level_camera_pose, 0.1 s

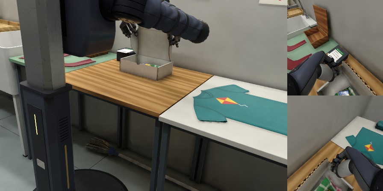R 170 243 1381, -6 86 50, 95 20 -24, 0, tips 15 38 124, 21 50 125, 5 51 123, -12 50 121, -28 87 110. L -41 244 1519, 48 87 15, 60 -20 -77, 0, tips 16 -38 124, 22 -51 125, 4 -50 125, -13 -48 121, -27 -49 109. Base. Camera 445, 2 39 92, 100 -6 0
R542561595494586550595520476000t500500500i500500500m500500500r500500500l500500500 L490561630548587515560480423000t500500500i500500500m500500500r500500500l500500500 B500500500

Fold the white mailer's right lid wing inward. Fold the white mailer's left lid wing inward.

R540563595501583555590523464000t503530485i498482491m500496499r500497499l501502500 L490562628550583524570477432000t503469485i497516492m500509495r501503499
